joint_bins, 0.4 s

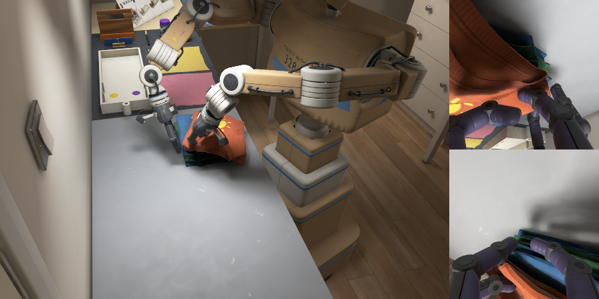R joints 105 8 -134 55 -26 51 -82, 528 -91 817, -7 49 -87, -41 -81 -42, 15, tips 0 -16 146, 0 15 147. L joints 104 -2 -107 66 -49 20 -2, 482 -57 845, 9 -46 -89, 98 18 0, 0, tips 0 0 146, 0 -11 108. Torso joints 388. Base. Camera 946 727 1584, -45 -61 -65, -82 57 4

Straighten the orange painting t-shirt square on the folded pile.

124 122 123 109 130 141 126 53 128 120 128 128 137 129 128 128 128 128 128 128 128 1 128 128 128 128 128 128 128 128 128 128
